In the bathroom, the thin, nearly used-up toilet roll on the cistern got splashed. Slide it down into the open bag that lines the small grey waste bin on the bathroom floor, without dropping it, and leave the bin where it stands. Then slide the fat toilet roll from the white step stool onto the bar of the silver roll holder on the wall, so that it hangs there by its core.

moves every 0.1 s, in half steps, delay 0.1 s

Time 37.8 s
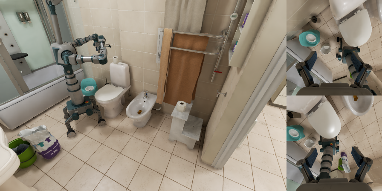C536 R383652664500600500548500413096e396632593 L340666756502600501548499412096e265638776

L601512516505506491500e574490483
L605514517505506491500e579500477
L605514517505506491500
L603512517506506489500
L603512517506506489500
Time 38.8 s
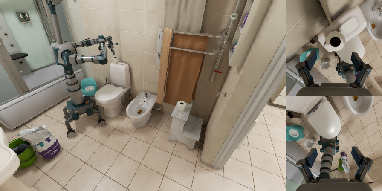C536 R383652664499600500548500413096e396631593 L393674766515599506539500408096e305634760

L514500501
hold
hold
hold
hold
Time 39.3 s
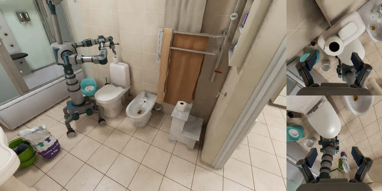C536 R383652664499600500548500413096e396631593 L396675767516598507538500408096e308634757

hold
L497494497
L495494496
hold
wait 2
L498506499500506500500
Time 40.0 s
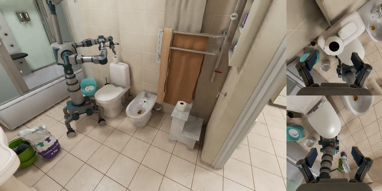C536 R383652663499600500548500413096e396631593 L396675767516598507538500408096e308634757

L498516499500512500500
L499532502498518499500
L499544502498522499500
L502548501500518500500e502518494
L503548503501510498500
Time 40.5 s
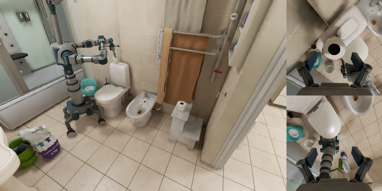C536 R383652664499600500548500413096e396631593 L396683767517598504525499403096e307638757

L504542501501504498500
L506538499
L504528498
L501516498
L498506499
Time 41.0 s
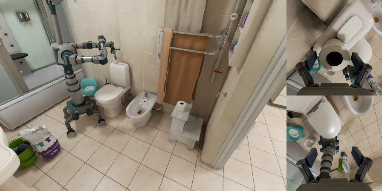C536 R383652664499600500548500413096e396632593 L398694768517598504522500402096e308642756

hold
hold
L497496497500500500460
L498496499500500500460
L498496499500500500460
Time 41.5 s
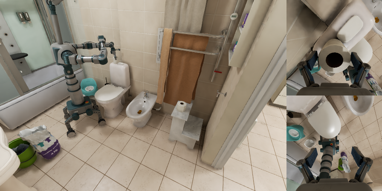C536 R383652664499600500548500413096e396632593 L398695768517598504522500402086e309643755

L497496497500500500460
L497498497500500500490
L497500500500500500490
L498502499500500500490
L498502499500500500490
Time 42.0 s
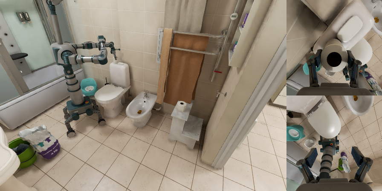C536 R383652663499600500548500413096e396632593 L398695768518598504522500402068e309643755

L498500499500500500490
L498502499500500500490
L498502499500500500490
L497502500500500500490
L498502499500500500490
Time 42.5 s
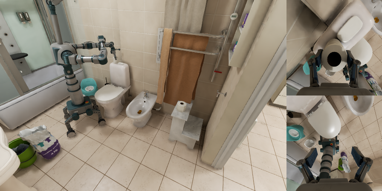C536 R383652663499600500548500413096e396632593 L398694768518598504522500402065e309643755

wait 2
L495494496
L492482494
L483466489500504500500
L470456486500506500500
L452458483500512503500
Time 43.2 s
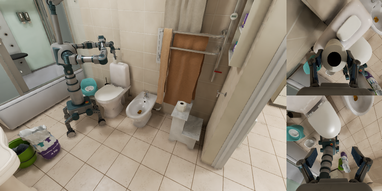C536 R383652664499600500548500413096e396632593 L397691766518598504521500402065e307642757

L433466484499520504500
L415482487498526506500e439496540
L401496488498528509500
L396510487499526507500
L399522487499522507500
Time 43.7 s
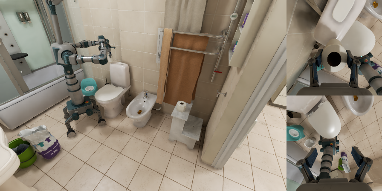C536 R383652664499600500548500413096e396632593 L378685763515599501502501400065e290641768

L403534485498516506500
L406542485499510504500
L407548483500508503500
L409550482497506503500
L409552482497506503500e424506507
